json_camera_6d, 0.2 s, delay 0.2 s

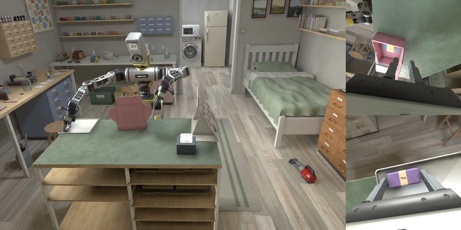R -825 95 1890, -41 82 40, 3 -43 90, 89. L -133 -77 1785, -47 81 34, 12 44 -89, 30. Base. Camera 1704, -3 -91 -42
{"right": {"position": [-0.825, 0.095, 1.890], "rotation": [-0.910, -0.386, -0.154, 0.028, -0.426, 0.904], "gripper": 0.089}, "left": {"position": [-0.133, -0.077, 1.785], "rotation": [0.874, 0.379, 0.305, 0.117, 0.444, -0.888], "gripper": 0.030}, "base": [0.000, 0.000, 0.000]}

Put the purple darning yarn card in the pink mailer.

{"right": {"position": [-0.825, 0.091, 1.889], "rotation": [-0.910, -0.386, -0.154, 0.027, -0.425, 0.905], "gripper": 0.081}, "left": {"position": [-0.133, -0.077, 1.785], "rotation": [0.874, 0.379, 0.305, 0.117, 0.444, -0.888], "gripper": 0.030}, "base": [0.000, 0.000, 0.000]}
